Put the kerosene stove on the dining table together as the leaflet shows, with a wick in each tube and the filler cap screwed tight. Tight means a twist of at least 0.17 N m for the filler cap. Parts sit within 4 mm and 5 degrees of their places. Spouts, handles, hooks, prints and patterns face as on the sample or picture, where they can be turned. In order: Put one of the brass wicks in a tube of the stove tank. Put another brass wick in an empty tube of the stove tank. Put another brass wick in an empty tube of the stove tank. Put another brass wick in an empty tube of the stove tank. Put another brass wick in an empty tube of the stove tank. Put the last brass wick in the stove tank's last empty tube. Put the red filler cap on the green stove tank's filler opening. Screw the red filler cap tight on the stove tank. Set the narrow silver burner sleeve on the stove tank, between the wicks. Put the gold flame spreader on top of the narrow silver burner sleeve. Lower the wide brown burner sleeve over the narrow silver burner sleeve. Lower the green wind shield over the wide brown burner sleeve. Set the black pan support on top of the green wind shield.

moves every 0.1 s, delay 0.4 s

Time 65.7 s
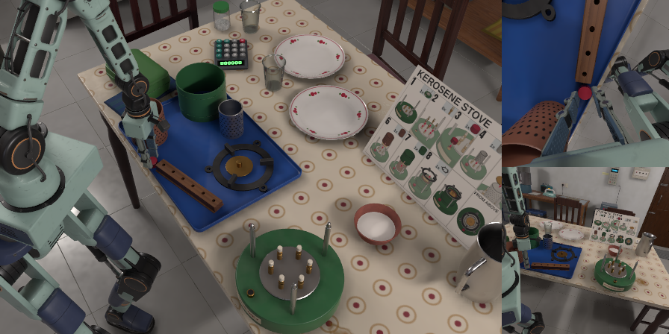C550 R419790509500600499473499404031e401635492

R509478486499483500500
R513479479499481500500
R517480474500480500500
R521481468500481500500
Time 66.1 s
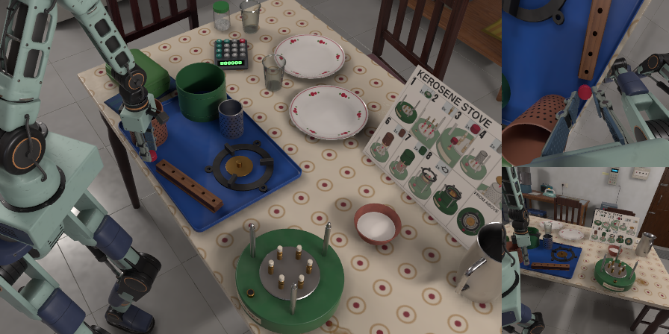C550 R419782509500600501482501402031e397629484

R524482462499481500500
R527484458499481500500
R529486455499481500500
R530488453499482500500
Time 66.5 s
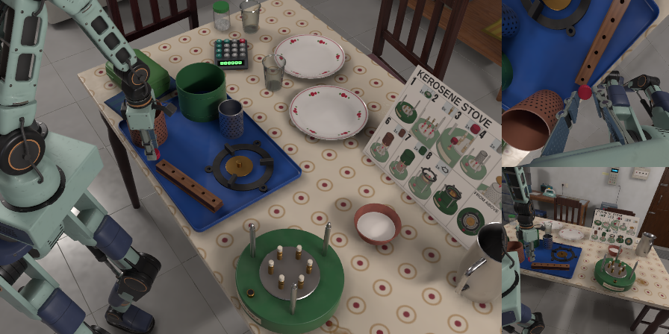C550 R424774501500600501506501400031e397624474

R530490454499483499500
R531491454499483499500
R530492453499483500500
R531494453499484500500
